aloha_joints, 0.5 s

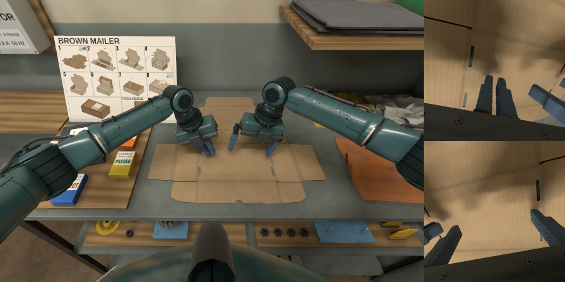R joints 67 29 -74 78 78 -82 46, 530 -118 46, 0 20 -98, -1 -98 -20, 110. L joints 61 16 -67 71 74 -77 47, 530 6 36, -1 -37 -93, 0 -93 37, 7. Torso joints 405. Base. Head 0 46. Camera 110 0 514, 70 0 -72, 0 -100 0
[1.068, 0.278, -1.165, 1.235, 1.297, -1.350, 0.816, 0.07, 1.171, 0.509, -1.291, 1.366, 1.361, -1.429, 0.806, 1.00, 0.405, 0.000, 0.000, 0.000, 0.000, 0.799]

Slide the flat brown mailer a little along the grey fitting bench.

[1.017, 0.291, -1.180, 1.281, 1.263, -1.317, 0.842, 0.08, 1.123, 0.531, -1.301, 1.411, 1.331, -1.395, 0.828, 1.00, 0.405, 0.000, 0.000, 0.000, 0.002, 0.798]
